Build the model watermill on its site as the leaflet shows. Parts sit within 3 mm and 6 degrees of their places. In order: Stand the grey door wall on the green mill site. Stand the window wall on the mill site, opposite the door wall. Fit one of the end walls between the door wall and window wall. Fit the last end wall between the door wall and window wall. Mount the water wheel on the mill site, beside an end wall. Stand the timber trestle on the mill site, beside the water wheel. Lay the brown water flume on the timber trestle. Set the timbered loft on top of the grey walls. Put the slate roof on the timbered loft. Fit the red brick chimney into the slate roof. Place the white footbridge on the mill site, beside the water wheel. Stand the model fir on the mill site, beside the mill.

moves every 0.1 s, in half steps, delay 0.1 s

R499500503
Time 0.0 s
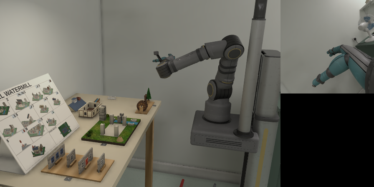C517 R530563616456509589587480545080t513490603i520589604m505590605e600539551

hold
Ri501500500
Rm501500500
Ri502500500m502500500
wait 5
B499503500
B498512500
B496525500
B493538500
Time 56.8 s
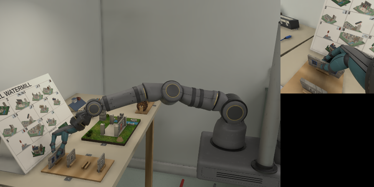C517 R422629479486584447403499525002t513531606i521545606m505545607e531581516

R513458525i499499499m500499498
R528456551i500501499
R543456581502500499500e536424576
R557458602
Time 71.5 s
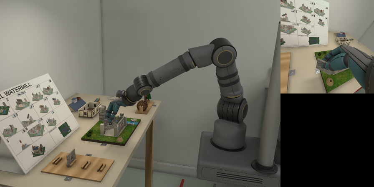C517 R469610515460589478453501588001t512534605i520548606m505548606e573537497

R504490592503546497500
R505490590501546497500
R506492592501546497500
R506494592500546496500
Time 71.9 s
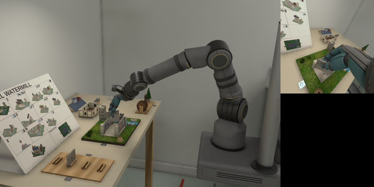C517 R470608532457590491479500598001t512534605i520548606m505548606e569539495

R504496592500546496500
R502498591500544496500
R503504593501542497500
R504508591501538497500
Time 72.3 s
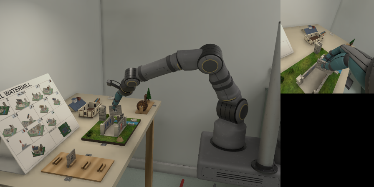C517 R471607548458591502507501600001t512534605i520548606m505548606e562543495

R503516575501528497500
R503520556
R503516531
R502508514t501504498i499497499
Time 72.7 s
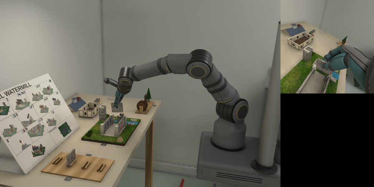C517 R471610562461592510525500597001t512534605i520548606m505548606e554548498

hold
hold
hold
R499502498504500498500
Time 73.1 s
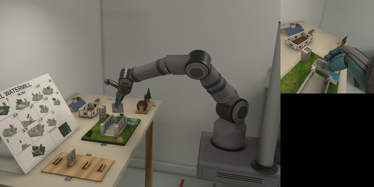C517 R472611563461592510525500597002t513533605i520548606m505548606e553548498

R498506495507502497500
R496510495509502496500
R497512499
R501510502
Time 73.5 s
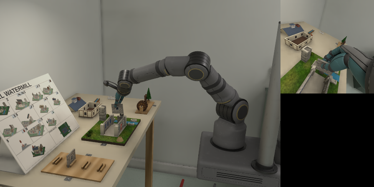C517 R471612562463592514526495597002t513533605i520548605m505548606e552550496

R501510502
R501508502
R499508503
R499506503
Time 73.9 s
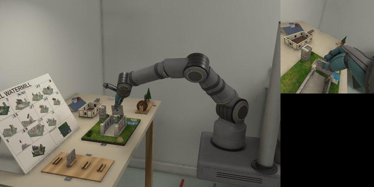C517 R471614563463592515526495596002t513533605i520548605m505548606e551551496

R496504502
R498502501500500504500
R501502502501500508500
R504504500501500513500
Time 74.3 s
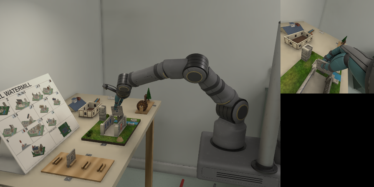C517 R471615563462591515526495596001t513533605i520548605m505548605e551551496

R506504499502500514500
R508506499502500514500
R508506499503500512500
R504506500
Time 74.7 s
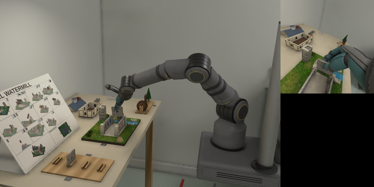C517 R471615562456588516526496596001t513533605i520548605m505548605e553550494

hold
hold
R501500502
hold
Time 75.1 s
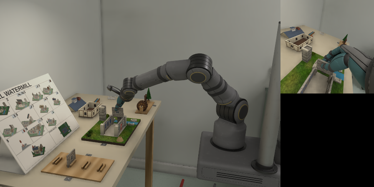C517 R472616562453587517526496596001t513533605i520548605m505548605e553551492

R501502502
R501512502501500502500
R501524502499500503500
R503534501500502504500
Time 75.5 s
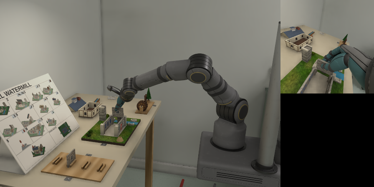C517 R472616562453587517526496596001t513533605i520548605m505548605e553551492

R503538501497502503500
R502534499
R501528502499500503500
R501522502
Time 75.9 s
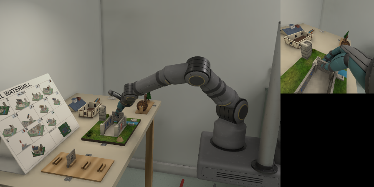C517 R472623562451586517527497596001t513533605i520548605m505548605e551553491

R501518502
hold
hold
hold
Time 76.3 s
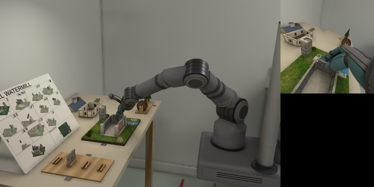C517 R472626562450585517527497596001t513533605i520548605m506548605e550555490

Rt500503499i500498499
Rt500501500i500499500m500499500
Rt500499500i500501500m500501500
Rt500499500i500502500m500502500
Rt500498500i500502500m500503500
Rt500497500i500503500m500504500
Rt500496500i500504500m500506501
Ri500503500m500507501
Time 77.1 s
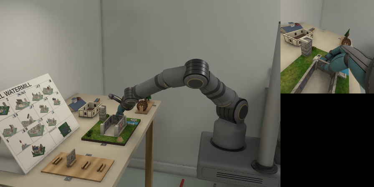C517 R472626562450585517527497596006t513530605i520550605m506549604e550555490

Rm500507501
Rm500507501
Rm500507502
Rm500508502
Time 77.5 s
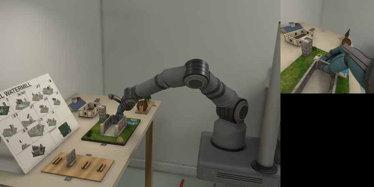C517 R472626562450585517527497596011t512528605i520553605m506551604e550555490

hold
Rm499508502
hold
R502502505m499507503
R504500505
R511490504
R518476501
R522464495
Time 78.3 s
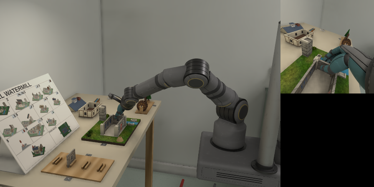C517 R473625562450585517527497596013t513528605i520553605m505555606e550555490

R519458485500498500500
R503464468500488500500t500498500m500496499
R487472451498478501500i500499500m501493499
R474480437498468501500t500499500m501493498
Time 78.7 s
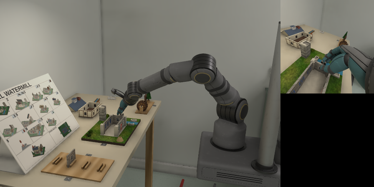C517 R475618558450585515524497597015t512527605i520553605m505558607e556550489

R469484433498460501500
R467488432500456500500
R467490432500454500500
R465492432500454500500
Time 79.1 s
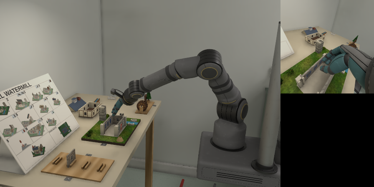C517 R469616546448585502500497600013t512526605i520552605m506552605e561546489

R465492432497454499500
R465492432497456499500
R465492432498456501500
R464494431498456501500
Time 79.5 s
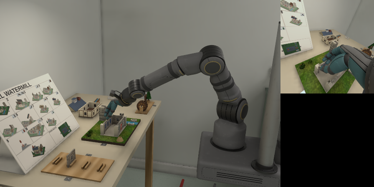C517 R463615533449585488473498596013t512526605i520552605m506552605e563543492

R464494431498454501500
R464496431498454501500
R464496431498454501500
R462496431498454501500
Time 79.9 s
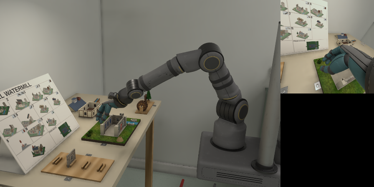C517 R457614520455585474448498585013t512526605i520552605m506552605e563541498

R462496431497454499500
R464498431497454499500
R464498431497456499500
R464502431498456501500
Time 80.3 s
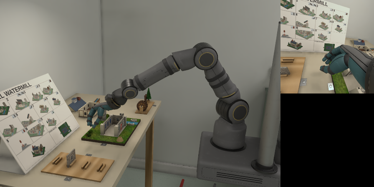C517 R451613507464585462427499568013t512526605i520552605m506552605e560541506

R462502431498456501500
R463504429498454501500
R463504429497454499500
R463510427497456499500
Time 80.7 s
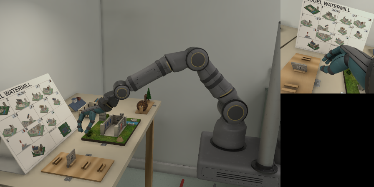C517 R444614495475585454411499546013t512526605i520552605m506552605e553546515

R463514429497462499500
R470520439498474501500
R479524454498486501500
R488518474
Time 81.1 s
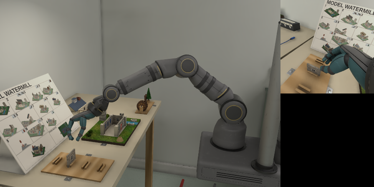C517 R438616483486585449404500527013t512526605i520552605m506552605e545554520

hold
R500502500500500500500
hold
hold
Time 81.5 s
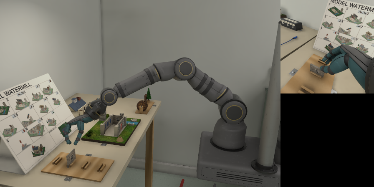C517 R437618480487585449403500525013t512526605i520552605m506552605e542557519

R499514492t500498500i500502500m500502500
R497528484t500494500i500506500m500506500
R495538478t500495500
R495536478
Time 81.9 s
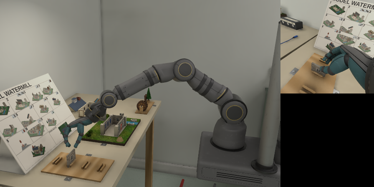C517 R437621478487585449403500525019t512524605i520555605m506555605e542558518

R495534480
R496528482
R498520490
hold
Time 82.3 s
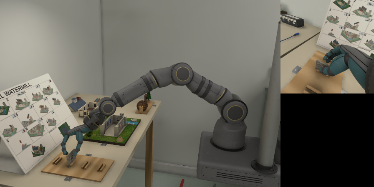C517 R436627475487585449403500525023t512522605i520558606m506558605e539561515

hold
hold
Rt500505500i500497500m500497500
Rt500507500i500494500m500495500
hold
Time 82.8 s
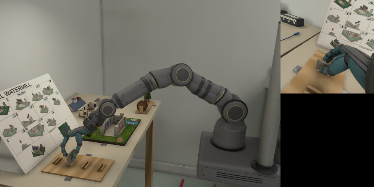C517 R436628475487585449403500525020t512523605i520557606m506557605e539562514

Rt500506500i500494500m500495500
Rt500505500i500494500m500495500
Rt500505500i500494500m500495500
Rt500506500i500494500m500495500
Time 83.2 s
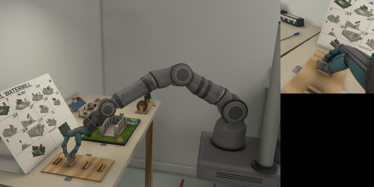C517 R436628475487585449403500525007t512530605i520549606m506551605e539562514

Rt500506500i500494500m500495500
Rt500501499i500499499m500495500
Rt500505499i499496499m499499500
R501498502t501507498m499499499
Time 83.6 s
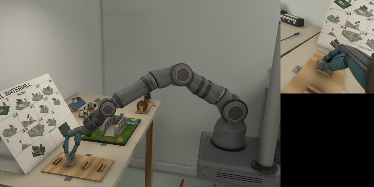C517 R436628475487585449403500525002t512531606i521546606m506546606e539562515

R501484502i499496499
R502470504
R507460516500508500500
R514460531502516499500
